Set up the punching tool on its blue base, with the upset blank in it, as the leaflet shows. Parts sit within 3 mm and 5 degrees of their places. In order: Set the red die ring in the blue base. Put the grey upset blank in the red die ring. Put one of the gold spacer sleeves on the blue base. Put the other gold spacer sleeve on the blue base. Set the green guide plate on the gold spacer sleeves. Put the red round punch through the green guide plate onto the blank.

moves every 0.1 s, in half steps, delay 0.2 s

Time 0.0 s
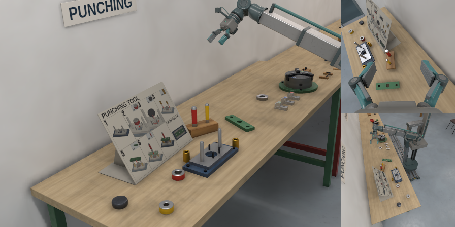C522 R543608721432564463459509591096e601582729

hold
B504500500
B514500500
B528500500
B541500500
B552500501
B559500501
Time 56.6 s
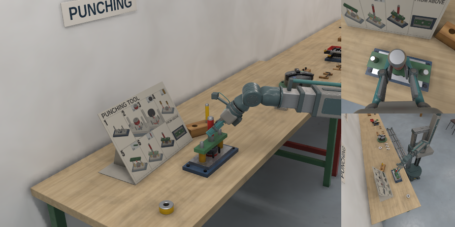C522 R530672613436573524534500594025e591634597

hold
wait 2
R512486496
R525470491
R540448485
R550434481
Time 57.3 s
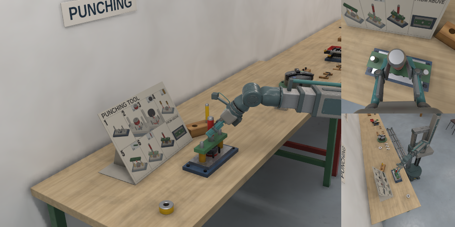C522 R531671612436573524534500594037e593633597

R556428481
R558426480
R558426482
R554428483
R546440484
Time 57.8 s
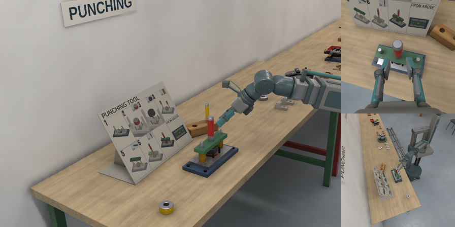C522 R543656608436573523534500594037e604620593

R537454487
R521474491
hold
R500498500
hold
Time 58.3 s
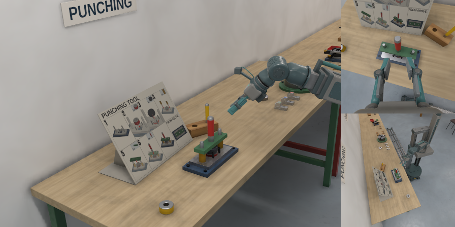C522 R551645605436573523534500594037e611613591

hold
R500500500
hold
hold
hold
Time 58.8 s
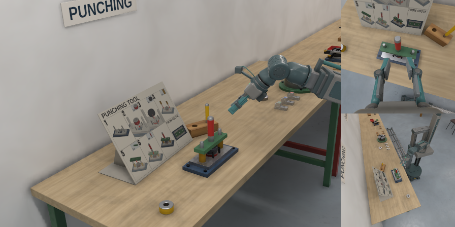C522 R551645605436573523534500594037e611613591

hold
hold
hold
hold
hold
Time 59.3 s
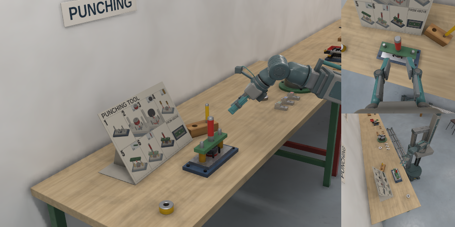C522 R551645605436573524534500594037e611613591

done
